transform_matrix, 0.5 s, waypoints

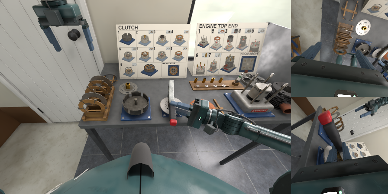R 403 -123 76, 44 90 -3, 17 -5 98, 17. L 534 243 266, 0 0 -100, 0 -100 0, 110. Base. Camera 109 -3 434, 70 -2 -72, -3 -100 0
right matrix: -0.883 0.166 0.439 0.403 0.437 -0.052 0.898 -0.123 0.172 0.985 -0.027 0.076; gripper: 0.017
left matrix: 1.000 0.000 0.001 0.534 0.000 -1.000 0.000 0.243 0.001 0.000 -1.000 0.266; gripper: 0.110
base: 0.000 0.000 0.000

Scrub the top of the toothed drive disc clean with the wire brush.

right matrix: -0.880 0.195 0.434 0.338 0.428 -0.071 0.901 -0.112 0.206 0.978 -0.021 0.070; gripper: 0.000
left matrix: 1.000 0.000 -0.002 0.535 0.000 -1.000 -0.001 0.243 -0.002 0.001 -1.000 0.265
base: 0.001 0.001 0.001
